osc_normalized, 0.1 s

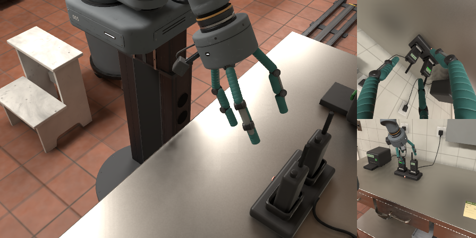R 191 545 215, 0 52 -85, 0 -85 -52, 100. Base. Camera 666 749 721, -54 -45 -71, -64 77 0

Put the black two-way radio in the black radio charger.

[0.001, -0.003, 0.004, 0.000, 0.000, 0.000, -0.57, 0.000, 0.000, 0.000]
